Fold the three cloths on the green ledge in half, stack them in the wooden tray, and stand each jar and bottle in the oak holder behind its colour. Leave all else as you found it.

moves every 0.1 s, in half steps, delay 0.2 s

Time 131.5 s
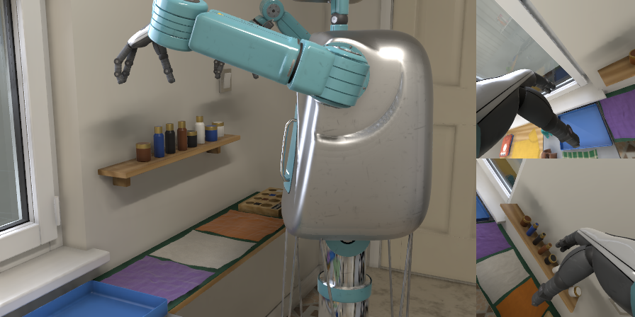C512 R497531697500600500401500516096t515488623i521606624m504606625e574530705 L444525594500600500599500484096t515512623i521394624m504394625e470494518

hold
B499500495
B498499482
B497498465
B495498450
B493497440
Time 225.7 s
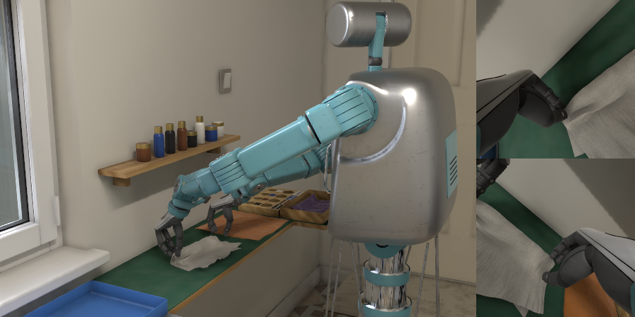C512 R480656700494600504419493559030t515524624i521570625m504570625e570597714 L449660662515598491586483453000t515470624i520457623m505455625e494581594

R469528512494506494500
R486534506497502497500
R496530501e488494486
R500524500e491494492
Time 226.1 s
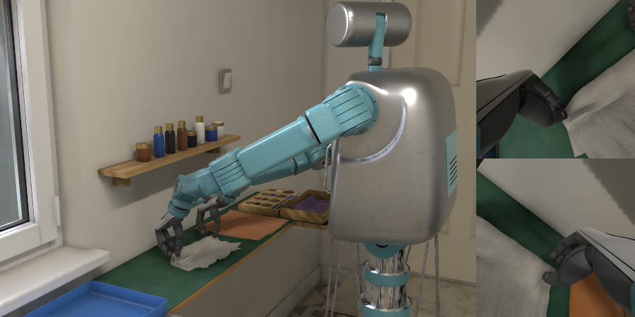C512 R474661703500600499422500562030t515524624i521570625m504570625e562593706 L448660662515598491586483453000t515470624i520457623m505455625e494581594

R500516500e496496496
hold
hold
hold
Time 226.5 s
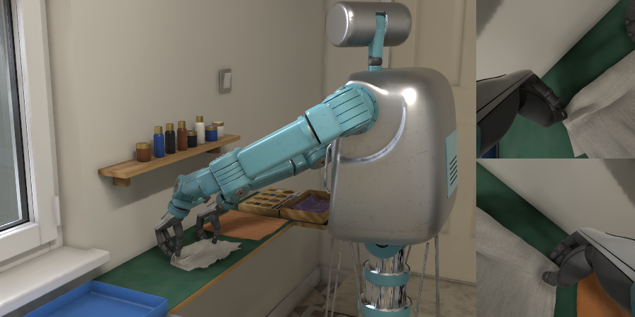C512 R474665703500600499422500562030t515524624i521570625m504570625e561592705 L449660662515598491586483453000t515470624i520457623m505455625e494581594

hold
hold
R500502500
hold
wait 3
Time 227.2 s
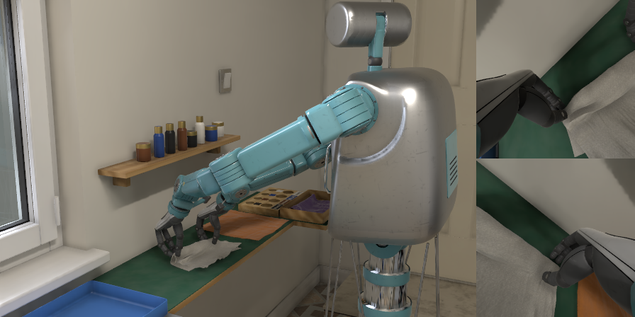C512 R474665703500600499422500562030t515524624i521570625m504570625e561592705 L449660662515598491586483453000t515470624i520457623m505455625e494581594

Rt500505500i500495500m500495500
R503502497
R506502497i500495500
R506500497t500505500i500495500m500495500
R506502497i500495500m500495500
R504502496t500504500i500495500
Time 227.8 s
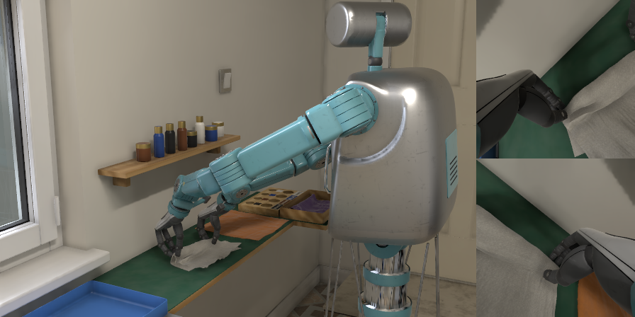C512 R475665702500600499422500562020t515530624i521564625m504565625e561593706 L449660662515598491586483453000t515470624i520457623m505455625e494581594

R504502496t500504500i500495500m500495500
R506502497t500504500i500495500m500495500
R506502497t500504500i500494500m500495500
R506502497t500505500i500493500m500494500
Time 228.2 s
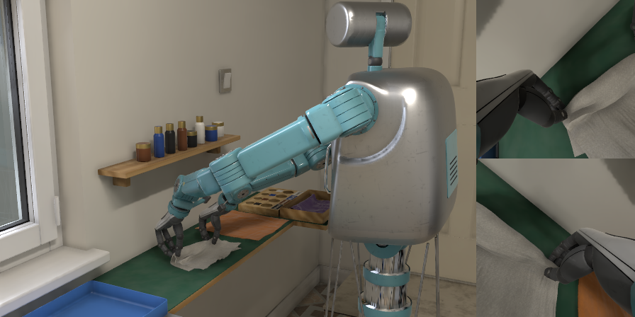C512 R476665701500600500422500562010t515534624i521559626m504559626e562594706 L449660662515598491586483453000t515470624i520457623m505455625e494581594

R504502496t500505500i500492499m500494500
R506502497t500505500i499491498m500494499
R506504497t500505500i499492498m500494500
R507504496t500506500m500493499
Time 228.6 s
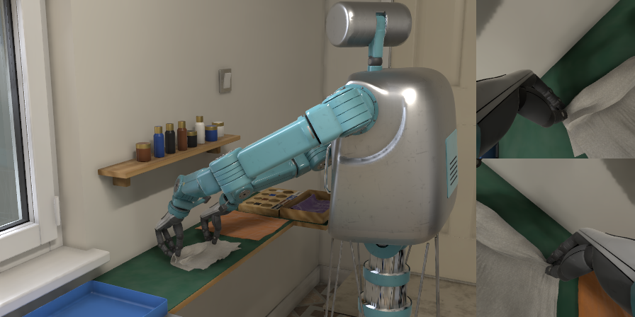C512 R476665701499600500422500562000t515538625i522552626m504554626e563594707 L449660662515598491586483453000t515470624i520457623m505455625e494581594

R507504496t500507499m500498498
R508504494m500495497
R507504493t501511496i499492497m501494497
R506502494t501513495i499490496
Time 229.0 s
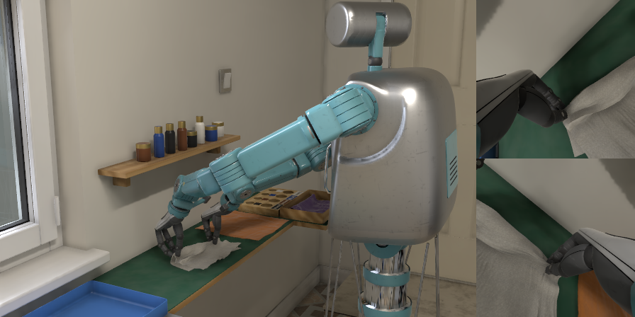C512 R477665700499600500422500562000t515539626i521552626m504553626e564595707 L449660662515598491586483453000t515470624i520457623m505455625e494581594

R504502496
R503502497m500495498
hold
hold
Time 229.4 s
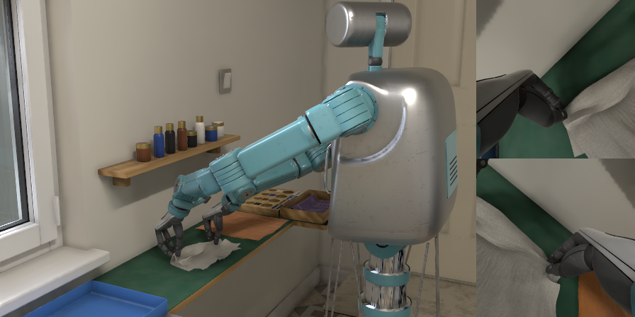C512 R478665699500600500422500562000t515539625i521552626m504552626e564595708 L449660662515598491586483453000t515470624i520457623m505455625e494581594

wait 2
R501498499 L496502501500502500500
R501496499 L493502504501504499500
R500492500 L490502507501506499500
R499486501500502500500 L487504507501506501500
R499484501 L487506507501506501500
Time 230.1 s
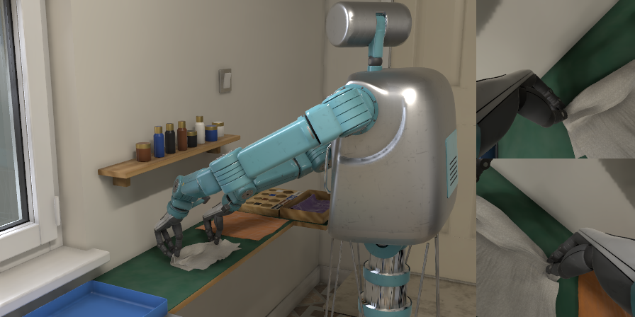C512 R479664699500600500422500562000t515539625i521552626m504551626e565596708 L448660662515598491585482451000t515470624i520457623m505455625e495581596

R499486501 L489506509500508500500
R500490500 L490504507500506500500
R500492500 L492502506500504500500
hold
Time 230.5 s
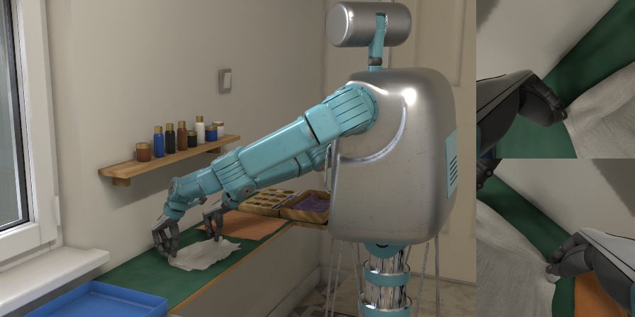C512 R478661699500600500422500563000t515539625i522552626m504551626e565595709 L445661664515598491583483447000t515470624i520457623m505455625e496581600

R500498500 L499500501
hold
hold
hold
Lt501495499i500496501m499495500
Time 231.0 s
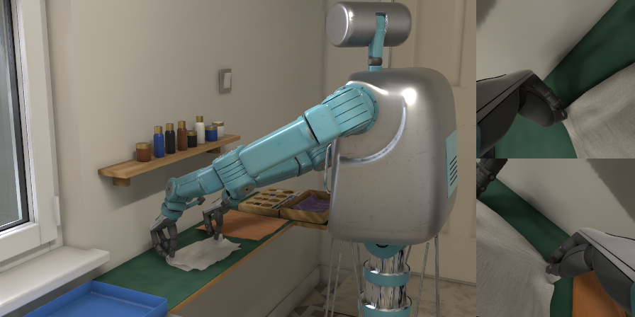C512 R478660699500600500422500563000t515539625i522552626m504551626e565595710 L444662664515599491582483446000t515470624i520457623m505455625e496581601

Lt500501500i501484503m499486501
Lt500505500i501475502m500482500
Lt500507500m500481500
hold
Li500494500m500492500
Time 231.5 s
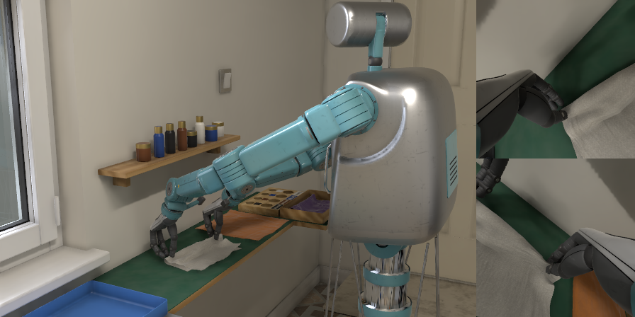C512 R478660699500600500422500563000t515539625i522552626m504551626e565595710 L444662664515599491582483446020t515473624i521437625m504438625e496581601

hold
hold
hold
hold
L497498503501502501500t500503500i500496500m500497500
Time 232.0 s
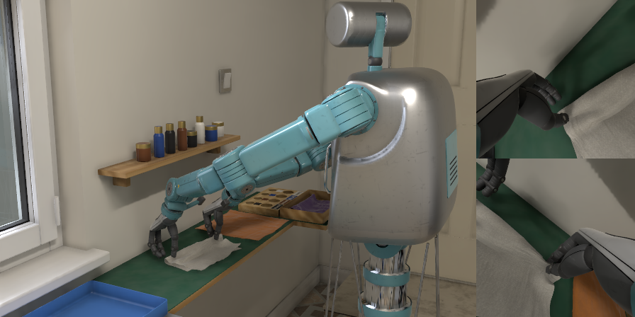C512 R478660699500600500422500563000t515539625i522552626m504551626e565595710 L444662664515599491582483446030t515476624i521431625m504430625e496581601

L492496506501504504500t500509500i500491500m500491500
L490490507504504507500t500514501i500486500m500486501
L492486509506504508500
L496486504506506511500m500493500
L500486503506506511500t500503500
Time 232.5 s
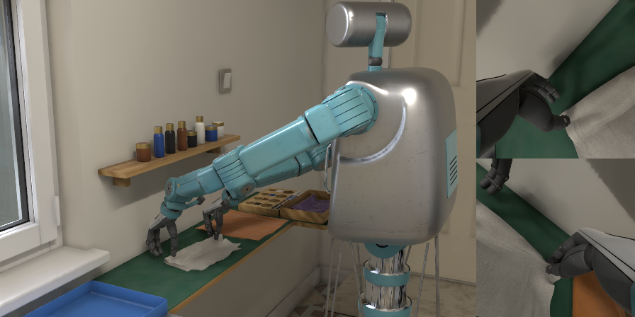C512 R478660699500600500422500563000t515539625i522552626m504551626e565595710 L443660666511599493581487444050t515486624i521420625m504420625e496581600

L507486498507504510500e487494465
L511484497507504507500
L513484496506504506500
L511488497506504506500
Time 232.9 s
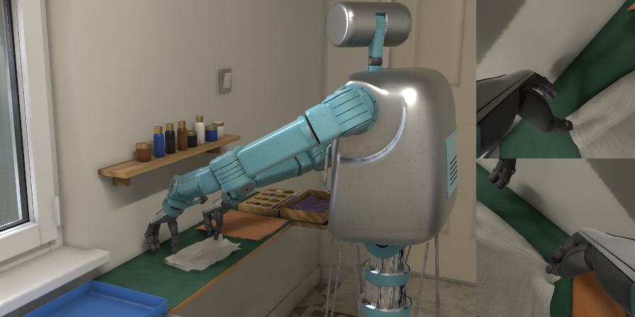C512 R478660699500600500422500563000t515539625i522552626m504551626e565595710 L443657666503600497580496440059t515490625i521416625m504416625e493580593

L507494498
hold
hold
L501506501
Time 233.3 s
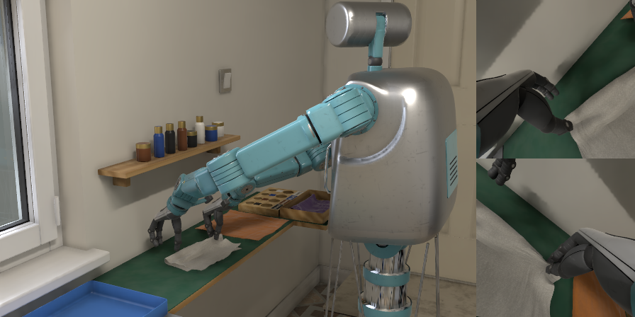C512 R478660699500600500422500563000t515539625i522552626m504551626e565595710 L445655666500600500579500438059t515490625i521416625m504416625e493580589

L504514501
L506522503
L506528503499502499500
L503530503
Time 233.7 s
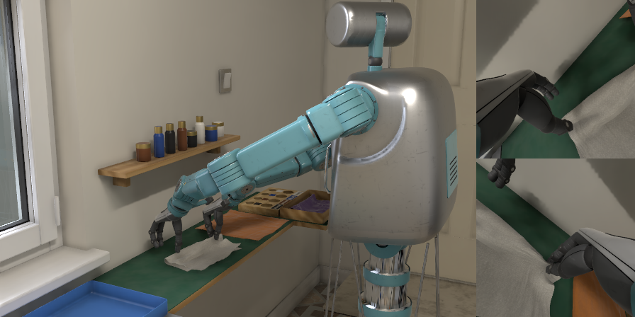C512 R478660699500600500422500563000t515539625i522552626m504551626e565595710 L445658666500600500579500438059t515490625i521416625m504416625e494582590

L500530500
L501524499
L501518499
hold
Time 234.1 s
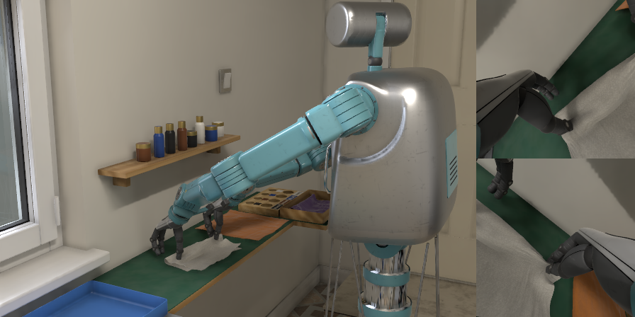C512 R478660699500600500422500563000t515539625i522552626m504551626e565595710 L446664666501600499578499438059t515490625i521416625m504416625e496584593

hold
L500500500
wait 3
L500502500
hold
L500502500
L500504500
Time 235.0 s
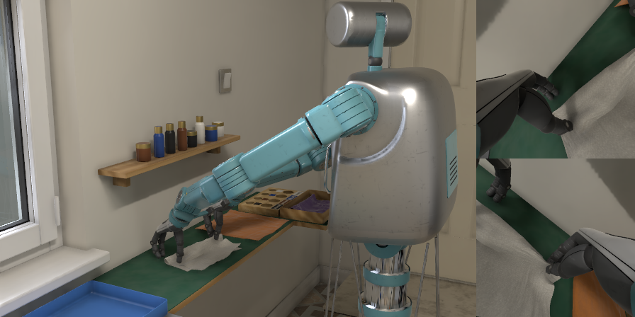C512 R478660699500600500422500563000t515539625i522552626m504551626e565595710 L446665666501600500578499438059t515490625i521416625m504416625e496585594

hold
L500502500
Lt501500499
hold
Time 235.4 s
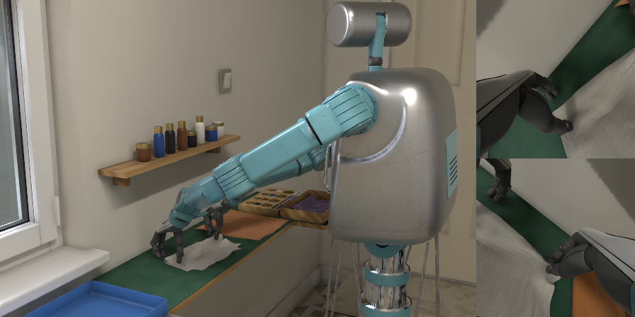C512 R478660699500600500422500563000t515539625i522552626m504551626e565595710 L446665666501600499578499438059t515491624i521416625m504416625e496585594

hold
Lt500497500i500503500m500503500
Lt500494500i500505500m500505500
L499500499t500494501
Lt500494500i500505500m500505500
Li500505500m500505500
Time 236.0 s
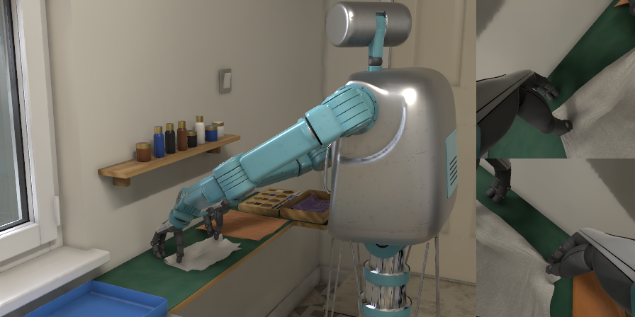C512 R478660699500600500422500563000t515539625i522552626m504551626e565595710 L446665666501600499578499438052t515488624i521420625m504420625e496585594

Lt500496500i500505500m500505500
Lt500496500i500505500m500505500
L500502500t500496500i500505500m500505500
Lt500495500i500505500m500505500
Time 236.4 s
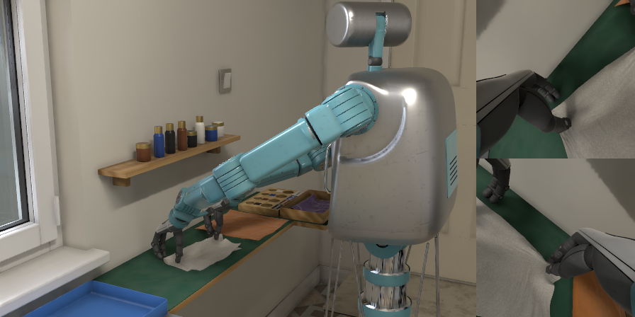C512 R478660699500600500422500563000t515539625i522552626m504551626e565595710 L446665666501600499578499438044t515485624i521426625m504425625e496585594

Li500505500m500505500
Lt500495500i500505500m500505500
Lt500495500i500505500m500505500
Lt500494500i500505500m500505500
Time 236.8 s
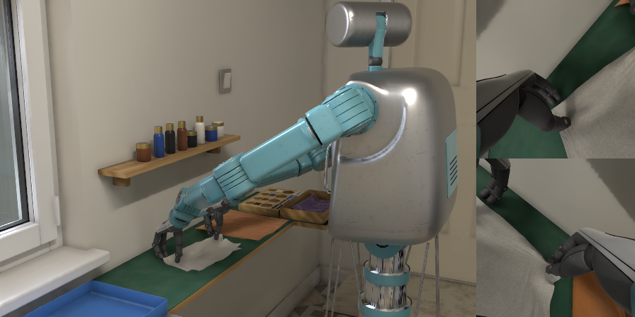C512 R478660699500600500422500563000t515539625i522552626m504551626e565595710 L446665666501600499578499438036t515483624i521432625m504431625e496585594

Lt500494500i500505500m500505500
L500500500t500493500i500505500m500505500
Lt500493500i500505500m500505500
Lt500493500i500506500m500505500
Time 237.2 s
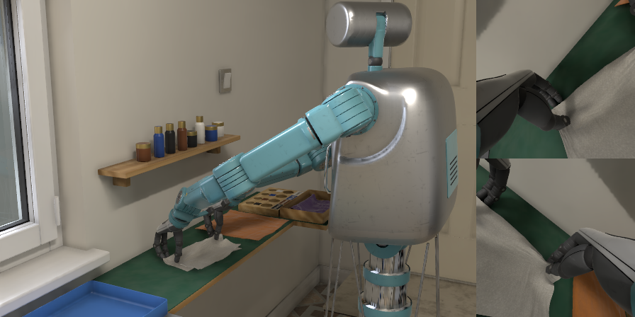C512 R478660699500600500422500563000t515539625i522552626m504551626e565595710 L446665666501600499578499438026t515479625i521438626m504437625e496585594

Lt500493500i500506500m500505500
Lt500492500i500506500m500505500
Lt500492500i500506500m500505500
Lt500492499i500506499m500505500
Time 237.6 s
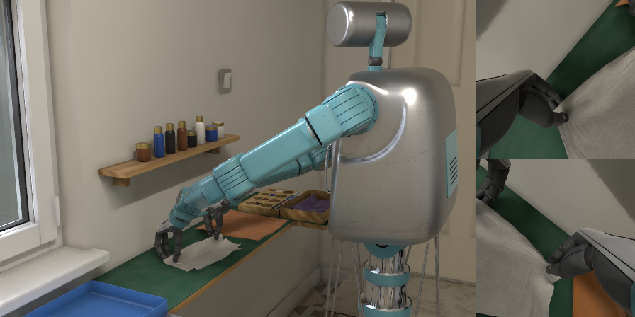C512 R478660699500600500422500563000t515539625i522552626m504551626e565595710 L446665666501600499578499438014t515473625i521444626m504443625e496585594

L497502500t500491499i500507499m500505500
Lt500496499i500507498m500506500
Lm500506500
Lt500494498i499503499m500501499
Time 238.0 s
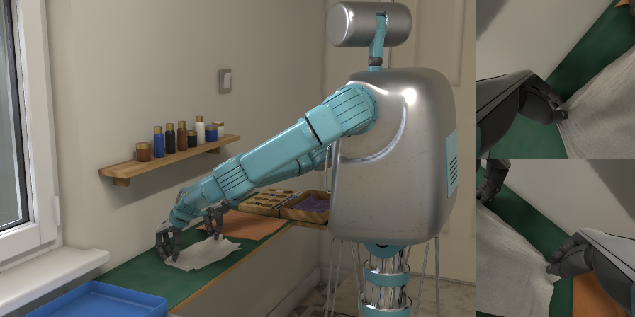C512 R478660699500600500422500563000t515539625i522552626m504551626e565595710 L446665666501600499578499438005t515469625i522449626m504449626e496585594

L500502500t501489497i499505498m500501498
Lt501485496i498507497m500501498
hold
hold
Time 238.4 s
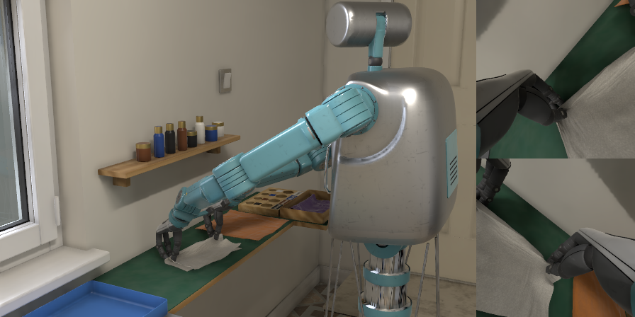C512 R478660699500600500422500563000t515539625i522552626m504551626e565595710 L446665666501600499578499438000t515466624i521451625m504451625e496585594

hold
L499502499
hold
hold
L497502497
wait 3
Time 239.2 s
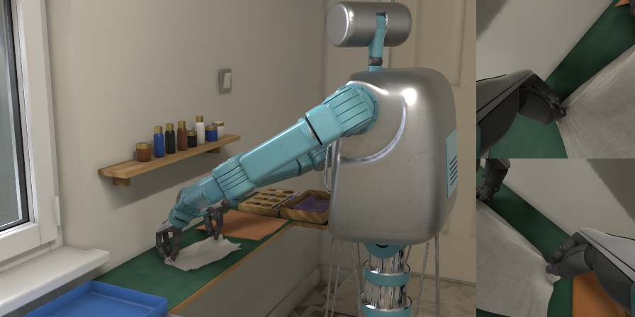C512 R478660699500600500422500563000t515539625i522552626m504551626e565595710 L446665666501600500578499438000t515465624i521450625m504451625e496585594

L497502497
hold
hold
L497502497
hold
L496502496
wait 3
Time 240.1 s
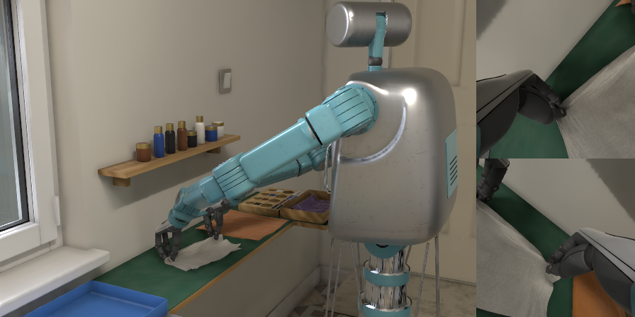C512 R478660699500600500422500563000t515539625i522552626m504551626e565595709 L445665666501600500578499438000t515465624i521450625m504451625e496585593

L497502497
L496502496
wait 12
R500496500 L499498496
R500492500501498499500 L500492494500498503500
R501484501501494499500 L501484496
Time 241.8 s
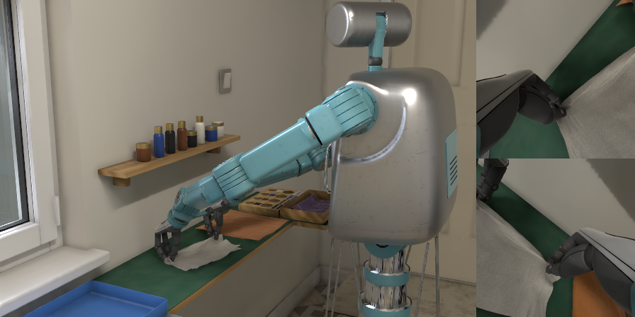C512 R478660699500600500422500563000t515539625i522552626m504550626e565595710 L445665665501600500578499438000t515465624i521450625m504451625e496585593

R501480501500494500500 L506478494
R503476503500494500500 L507470496
R503472500500492500500 L511466494500498500500
R504464499500492500500 L514460494500496500500
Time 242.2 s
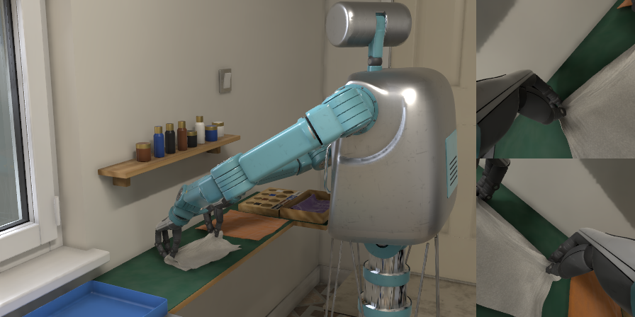C512 R479657699500600500420500560000t515539625i522552626m504550626e566594712 L446661665499600500579500438000t515465624i521450625m504450625e495583589

R508460500500494500500 L517456491
R510460498500494500500 L521456490500496500500
R511462500499494499500 L522458488
R511460497499494499500e505488527 L522458488500496500500
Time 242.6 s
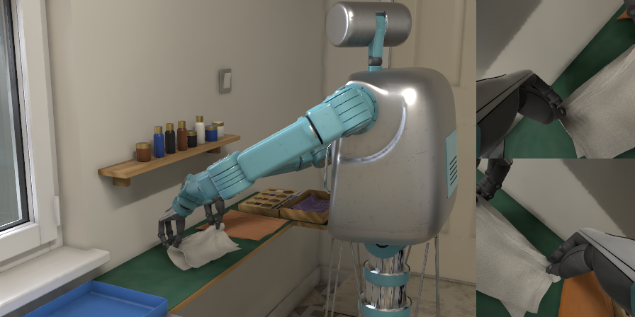C512 R480649699500600500417500556000t515539625i522552626m504550626e567593717 L449652663499600500580501440000t515464624i521450625m504450625e493581582

R513460496500494500500e505488524 L524458487500496500500
R514462497501494499500e506490520 L524458487499496499500
R511460497500494500500e505490518 L522456488499496499500
R511462497500494500500 L521456490500496500500
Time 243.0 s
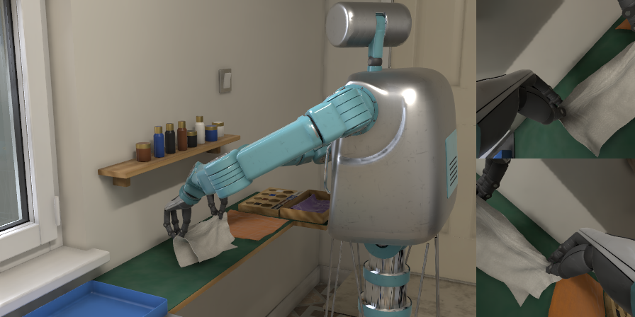C512 R483641698500600500415500552000t515539625i522552626m504550626e568591722 L454644661499600500582501442000t515464624i521450625m504450625e491578576

R511462497499494499500 L521458490500496500500e493478482
R511460497499494499500 L521458490
R508460497500494500500 L521456490499496499500
R508466497501494499500 L518462490
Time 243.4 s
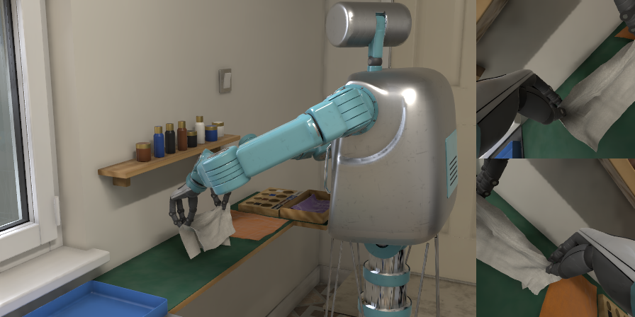C512 R485632698500600500412500548000t515539625i522552626m504550626e569589725 L459634658499600500584501445000t515464624i521450625m504450625e490574572

R508470497 L515466493500498500500
R508474497500496500500 L511470494500498500500
R506478497 L510476496500498500500
R504484499500498500500 L508482497
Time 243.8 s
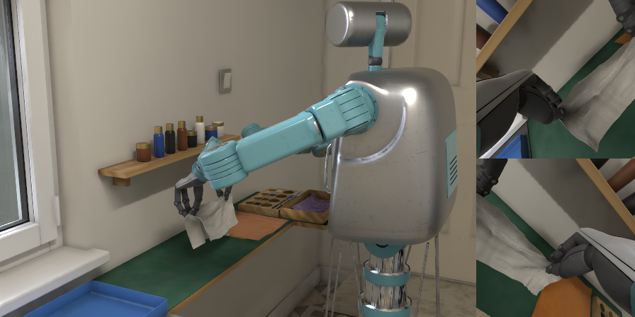C512 R487625697501600500411500545000t515539625i522552626m504550626e569587727 L463626656499600500585501447000t515464624i521450625m504450625e489572570

R501488499 L506488497499498499500
hold
hold
L500500500
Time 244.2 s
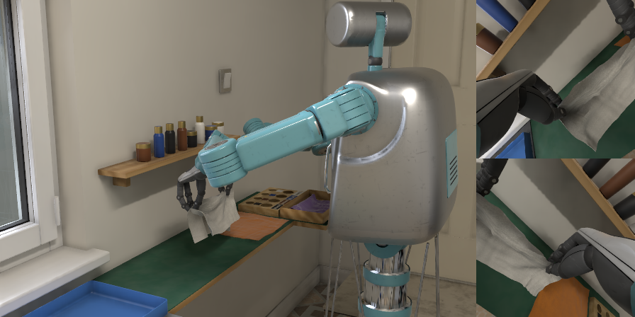C512 R488622697500600500410500543000t515539625i522552626m504550626e569586728 L464623656499600499585500448000t515464624i521450625m504450625e489571569

hold
hold
hold
hold
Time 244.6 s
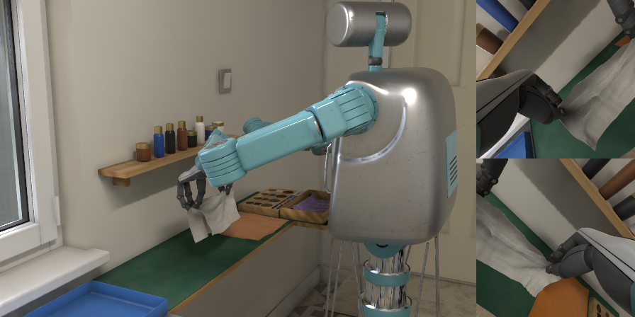C512 R488622696500600500410500543000t515539625i522552626m504550626e569586728 L464623656499600499585500448000t515464624i521450625m504450625e489571570

hold
hold
hold
hold
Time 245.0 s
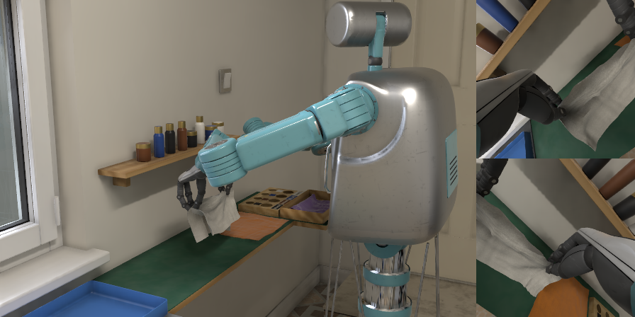C512 R488622696500600500410500543000t515539625i522552626m504550626e569586728 L464623656499600499585500448000t515464624i521450625m504450625e489571570

hold
hold
hold
hold
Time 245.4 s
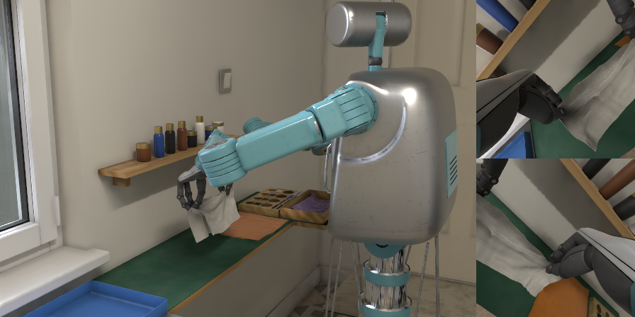C512 R488622696500600500410500543000t515539625i522552626m504550626e569586728 L464623656499600499585500448000t515464624i521450625m504450625e489571570

B500498500
B499493500
B497486500
B495479500
B494472499
B493465499
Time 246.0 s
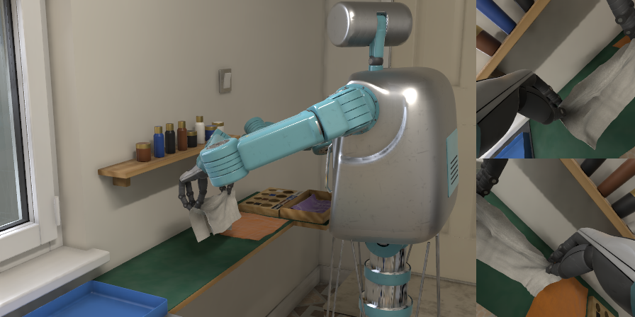C512 R490622700501600500410500543000t515539625i522552626m504550626e573586732 L467623659500600499585500448000t515464624i521450625m504450625e493571574

B492459500
B491454500
B490449499
R501500501 B488444499
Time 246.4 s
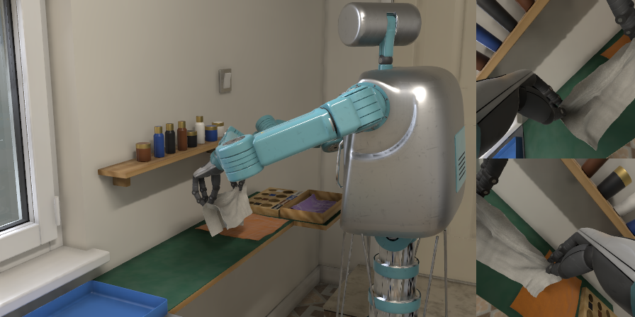C512 R501622713501600500410500544000t515539625i522552626m504550626e584586746 L478623672500600499585500448000t515464624i521450625m504450625e504571588

B488440499
B487437499
B487435499
B486433499
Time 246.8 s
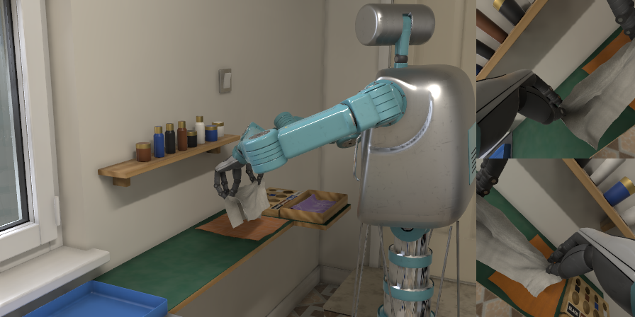C512 R518622733500600500410500544000t515539625i522552626m504550626e602586767 L495622693499600499585500448000t515464624i521450625m504450625e521571609

B486432499
B486432499
B487433499
B487434499
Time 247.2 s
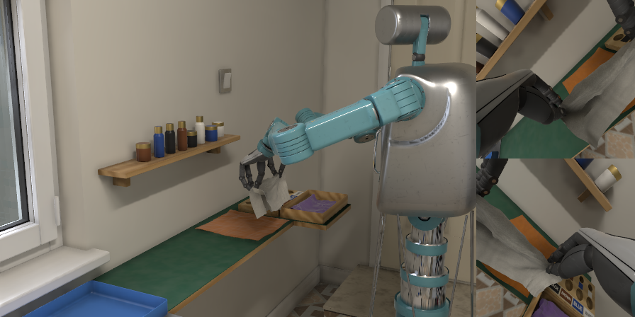C512 R539622757500600500410500544000t515539625i522552626m504550626e623586791 L515622717499600499585500447000t515464624i521450625m504450625e541571633

B487436500
B488439500
B488443499
L499500499 B489448499
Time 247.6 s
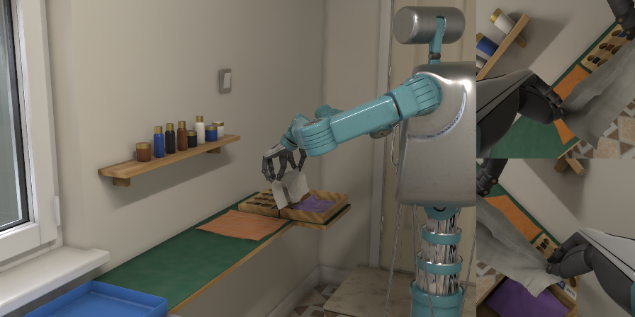C512 R558622780500600500410500544000t515539625i522552626m504550626e642586813 L535622740499600499585500447000t515464624i521450625m504450625e560571656

B490452499
B492457499
B493463500
B494470500
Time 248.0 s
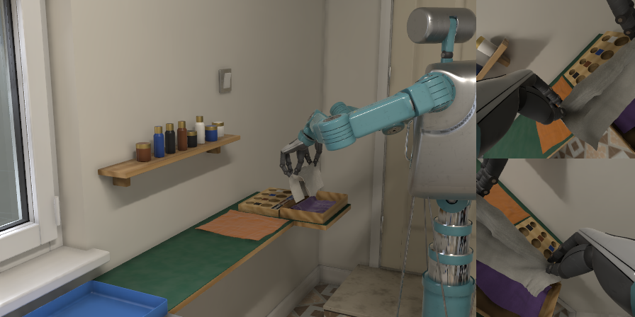C512 R574622799500600500410500545000t515539625i522552626m504550626e657586831 L550622758499600499585500447000t515464624i521450625m504450625e575571673

B495476500
B496483499
B498490500
hold
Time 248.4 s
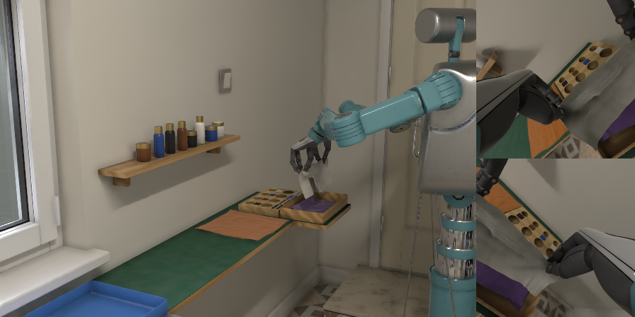C512 R582622809500600500410500545000t515539625i522552626m504550626e664586839 L559622768499600499585500447000t515464624i521450625m504450625e582571682

hold
hold
hold
hold
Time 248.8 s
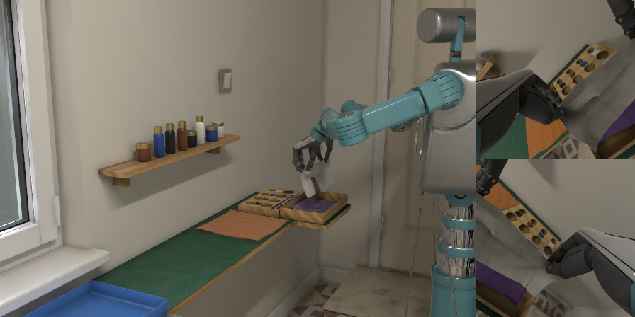C512 R583622810500600500410500545000t515539625i522552626m504550626e665586840 L559623769499600499585500447000t515464624i521450625m504450625e583571683

hold
hold
hold
hold
